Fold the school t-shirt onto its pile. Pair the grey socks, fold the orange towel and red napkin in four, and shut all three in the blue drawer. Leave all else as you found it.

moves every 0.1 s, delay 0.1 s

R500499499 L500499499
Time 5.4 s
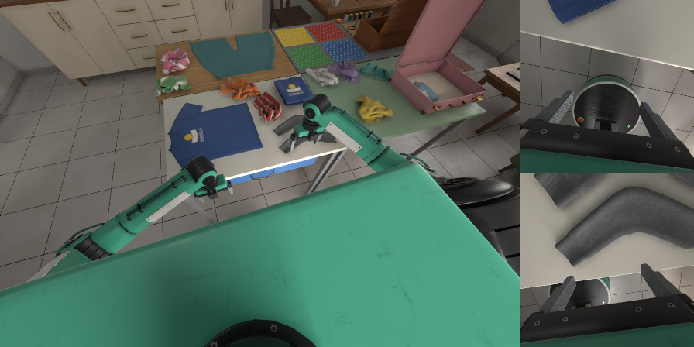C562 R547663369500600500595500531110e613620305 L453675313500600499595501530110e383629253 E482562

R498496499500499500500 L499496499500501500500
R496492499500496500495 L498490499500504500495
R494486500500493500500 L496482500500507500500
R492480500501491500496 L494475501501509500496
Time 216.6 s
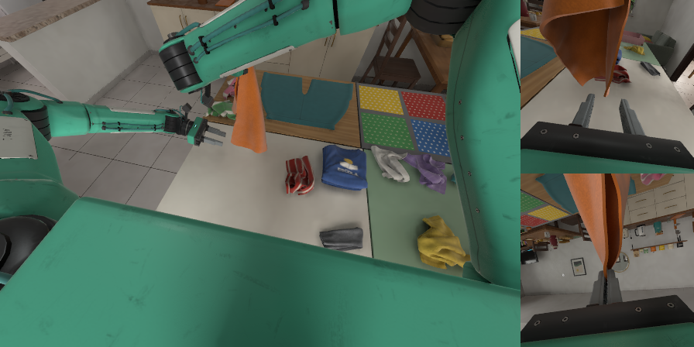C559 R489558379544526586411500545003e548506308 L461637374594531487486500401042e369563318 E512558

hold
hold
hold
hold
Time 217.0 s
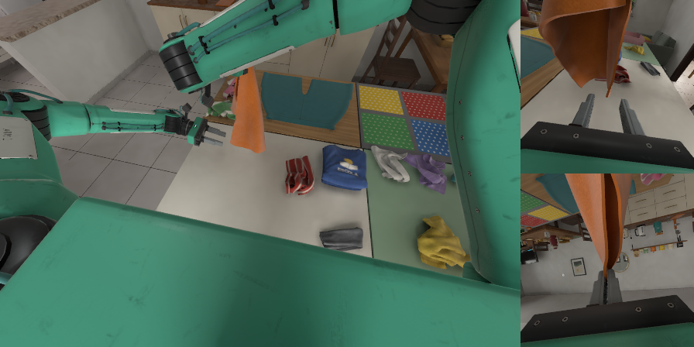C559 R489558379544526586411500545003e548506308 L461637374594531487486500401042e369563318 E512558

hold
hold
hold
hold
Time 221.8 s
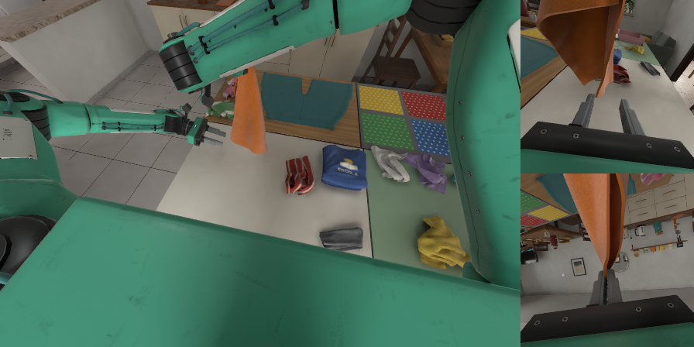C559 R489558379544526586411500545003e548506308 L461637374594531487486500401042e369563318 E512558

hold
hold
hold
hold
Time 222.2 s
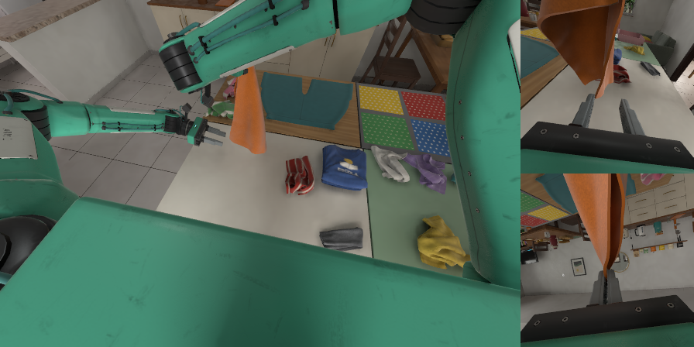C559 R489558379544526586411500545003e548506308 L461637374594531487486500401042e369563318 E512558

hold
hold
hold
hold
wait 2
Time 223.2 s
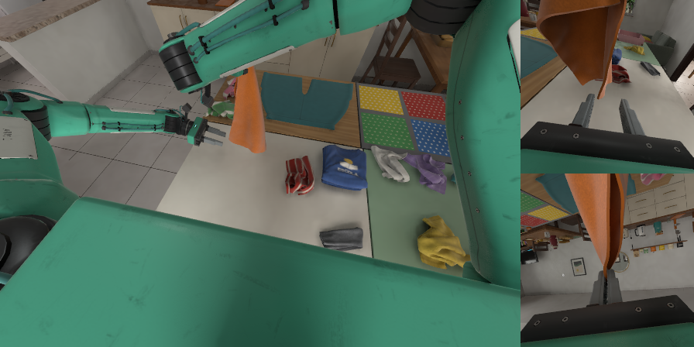C559 R489558379544526586411500545003e548506308 L461637374594531487486500401042e369563318 E512558

hold
hold
hold
hold
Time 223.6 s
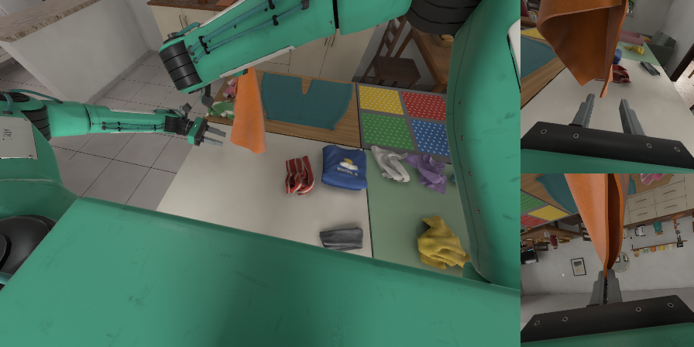C559 R489558379544526586411500545003e548506308 L461637374594531487486500401042e369563318 E512558

hold
hold
hold
hold
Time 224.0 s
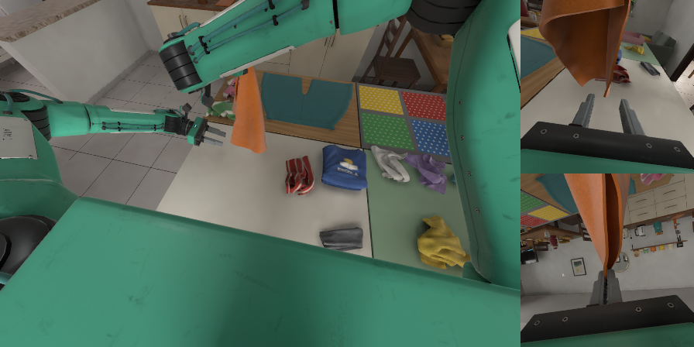C559 R489558379544526586411500545003e548506308 L461637374594531487486500401042e369563318 E512558

hold
hold
hold
hold
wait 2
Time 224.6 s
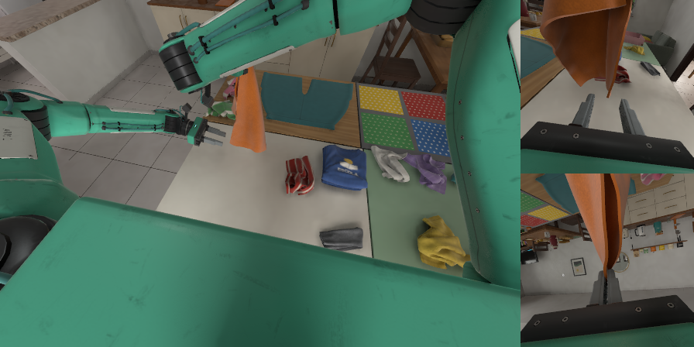C559 R489558379544526586411500545003e548506308 L461637374594531487486500401042e369563318 E512558

hold
hold
hold
hold
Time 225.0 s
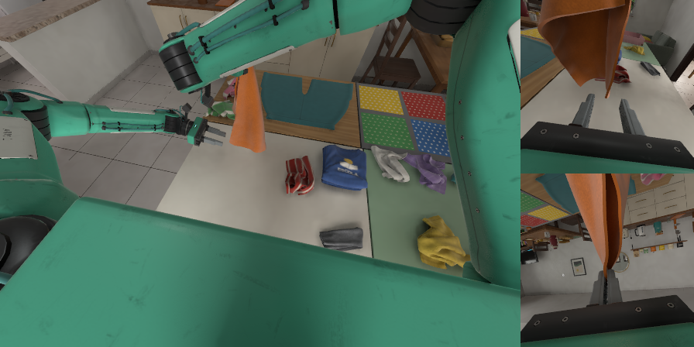C559 R489558379544526586411500545003e548506308 L461637374594531487486500401042e369563318 E512558

hold
hold
hold
hold
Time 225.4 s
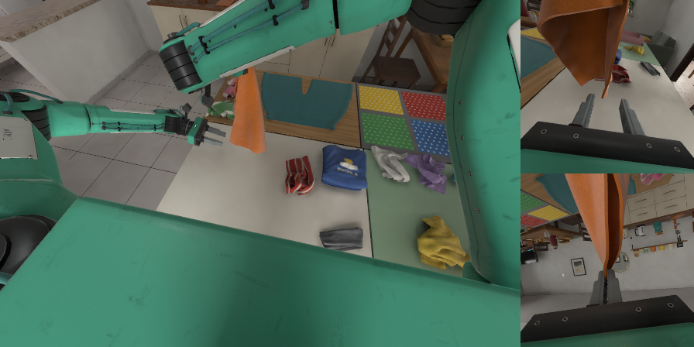C559 R489558379544526586411500545003e548506308 L461637374594531487486500401042e369563318 E512558

hold
hold
hold
hold
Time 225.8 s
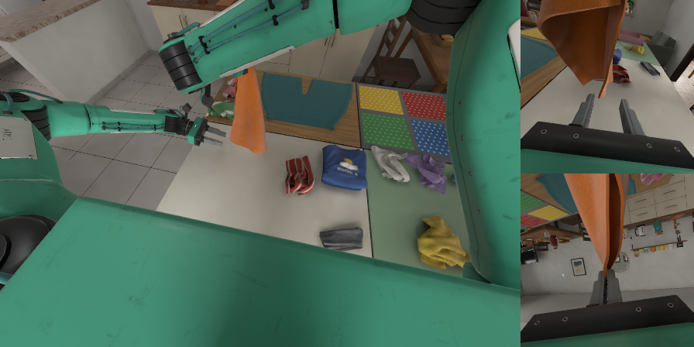C559 R489558379544526586411500545003e548506308 L461637374594531487486500401042e369563318 E512558

hold
hold
hold
hold
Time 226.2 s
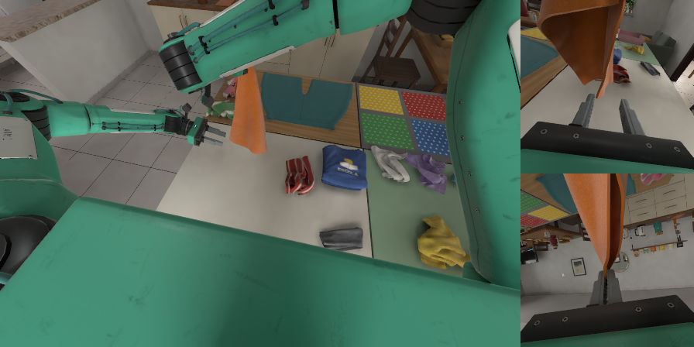C559 R489558379544526586411500545003e548506308 L461637374594531487486500401042e369563318 E512558

hold
hold
hold
hold
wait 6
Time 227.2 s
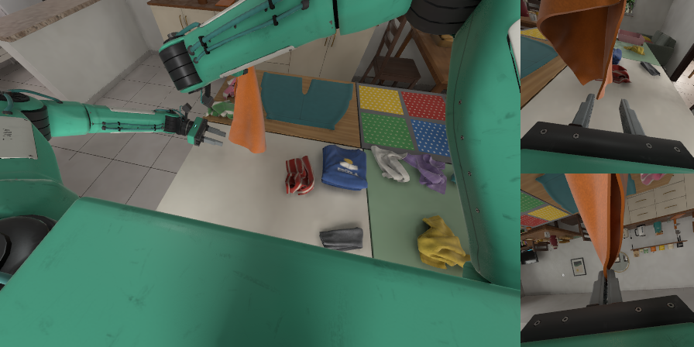C559 R489558379544526586411500545003e548506308 L461637374594531487486500401042e369563318 E512558

hold
hold
hold
hold
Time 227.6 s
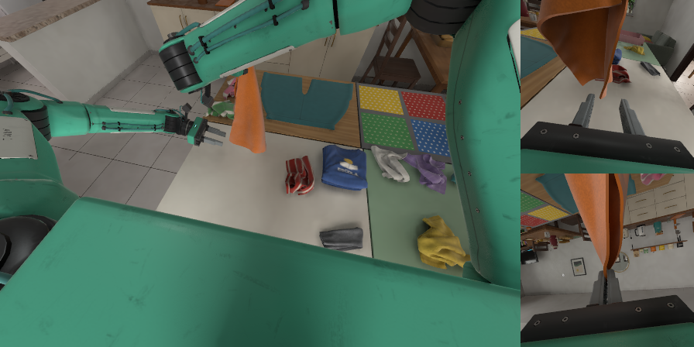C559 R489558379544526586411500545003e548506308 L461637374594531487486500401042e369563318 E512558

hold
hold
hold
hold
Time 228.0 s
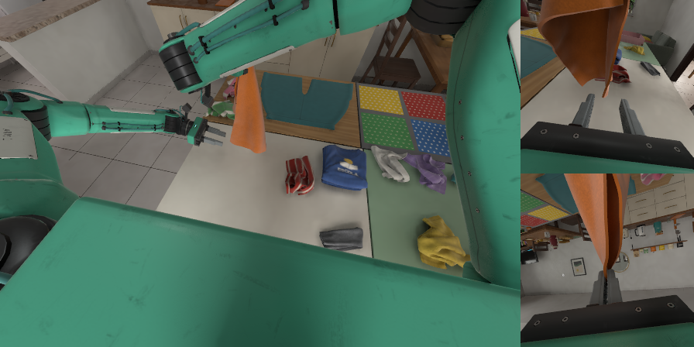C559 R489558379544526586411500545003e548506308 L461637374594531487486500401042e369563318 E512558

hold
hold
hold
hold
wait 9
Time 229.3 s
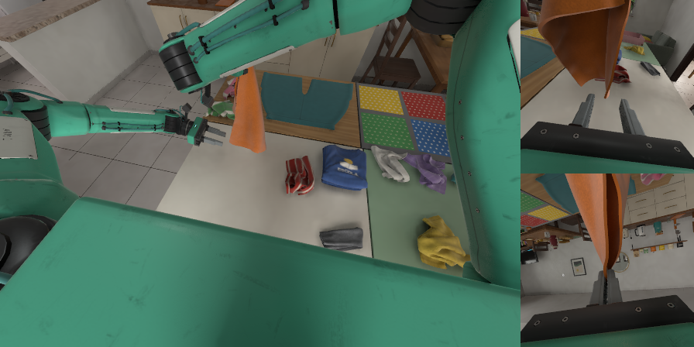C559 R489558379544526586411500545003e548506308 L461637374594531487486500401042e369563318 E512558

hold
hold
hold
hold
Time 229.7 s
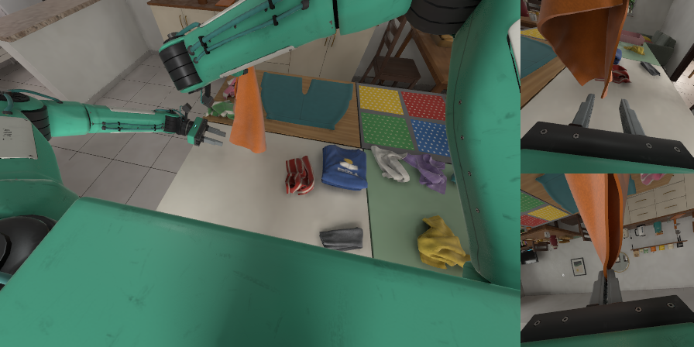C559 R489558379544526586411500545003e548506308 L461637374594531487486500401042e369563318 E512558

hold
hold
hold
hold
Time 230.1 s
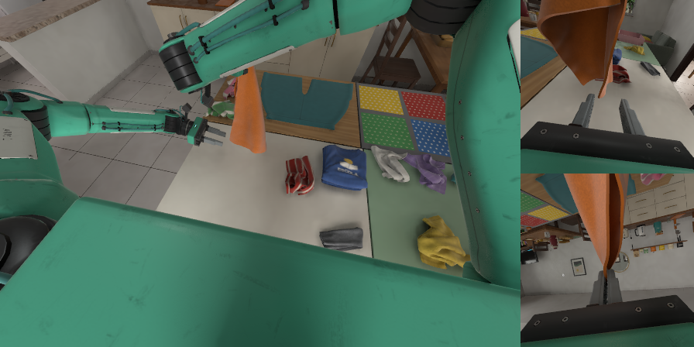C559 R489558379544526586411500545003e548506308 L461637374594531487486500401042e369563318 E512558

hold
hold
L500499500500500500508
L500499502500500500526
L500498504
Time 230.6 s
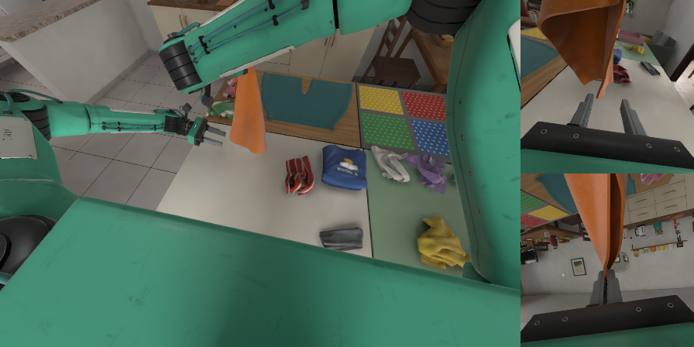C559 R489558379544526586411500545003e548506308 L460637374594531487486500401050e369563318 E512558

L500498505
L504499502
L509501498
L511502497
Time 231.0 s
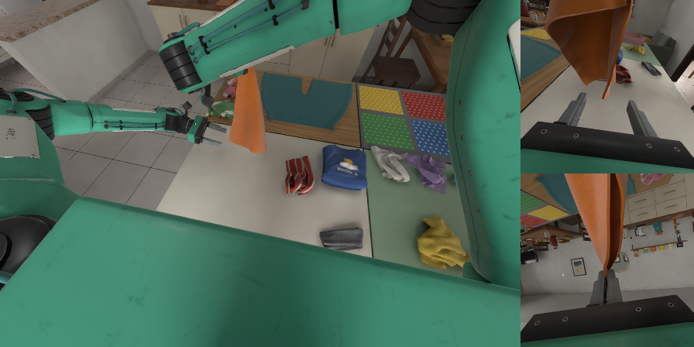C559 R489558379544526586411500545003e548506308 L461637376594531487486500401068e371563320 E512558

L510502497500500501503
L510502497
L511502496
L511502496
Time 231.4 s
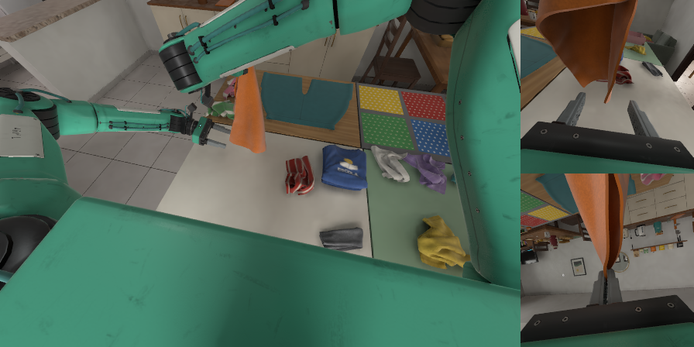C559 R489558379544526586411500545003e548506308 L466638375594531487486500401071e373564321 E512558

L511502497
L509501497
L508501497
L506501497
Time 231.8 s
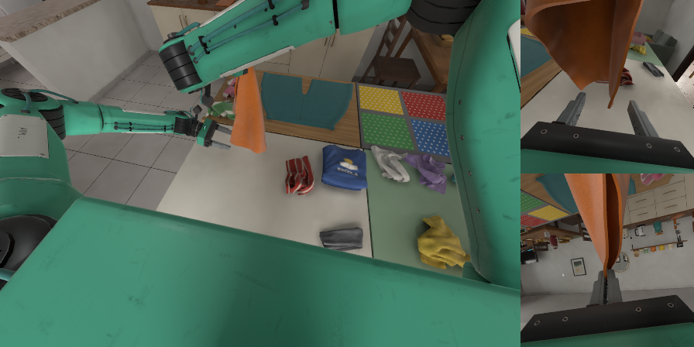C559 R489558379544526586411500545003e547506308 L470639374594531487486500401071e374565322 E512558

L504500498
hold
hold
hold
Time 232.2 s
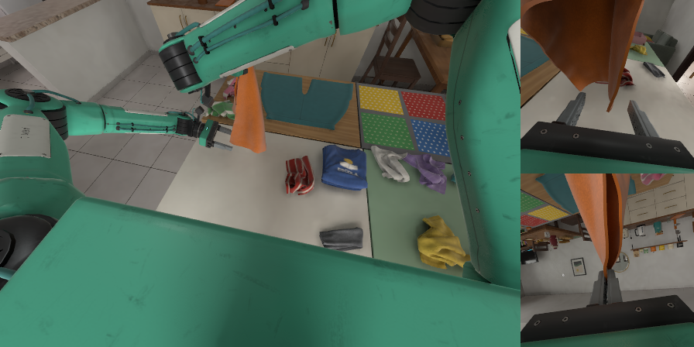C559 R489558379544526586411500545003e547506308 L471640374594531487486500401071e374565323 E512558

hold
hold
hold
L501499498
hold
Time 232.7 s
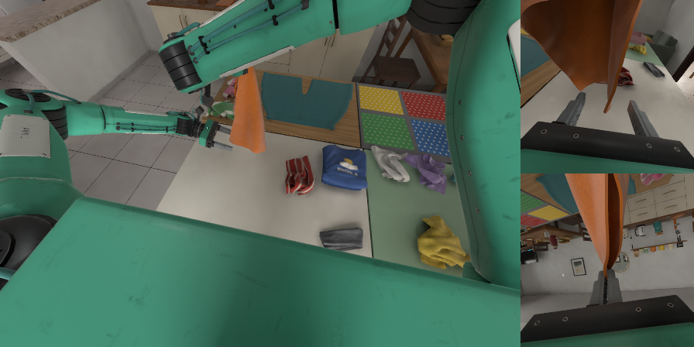C559 R489558379544526586411500545003e547506308 L471640374594531487486500401071e374565323 E512558

hold
hold
hold
hold
L501499499500500500460
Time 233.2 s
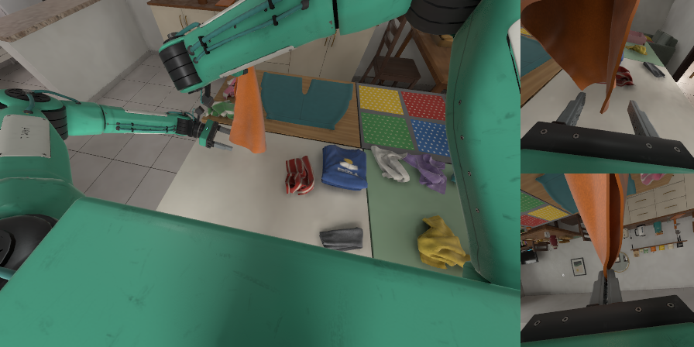C559 R489558379544526586411500545003e547506308 L471640374594531487486500401071e374565323 E512558

L501499499500500500460
L501498499500500500460
L501498499500500500460
L501499499501500500475
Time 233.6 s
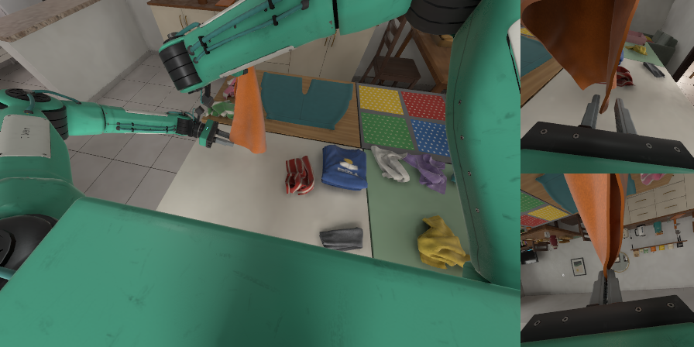C559 R489558379544526586411500545003e547506308 L471640374594531487486500401015e374565323 E512558

hold
L500499498500500500500
hold
hold
hold
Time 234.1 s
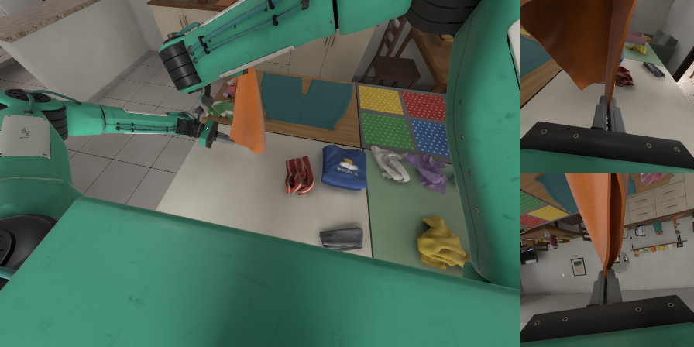C559 R489558379544526586411500545003e547506308 L471640374594531487486500401003e374566323 E512558

hold
hold
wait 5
R502500496499501501500 L499498498500500501500
R504501494499502503500 L496497497501500502500
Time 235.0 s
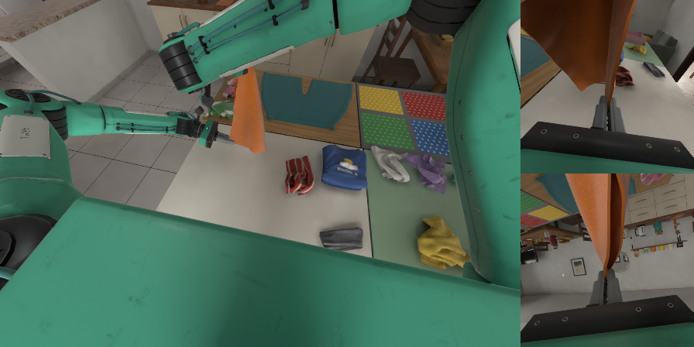C559 R489558379544526586411500545003e548506308 L471640374594531487486500401003e374565322 E512558

R505502491498503505500 L492497495502500504500
R506502489498504506500 L489496493501500505500
R508504487497506508500 L486495492501500506500
R509506485496507509500 L484495492502500507500
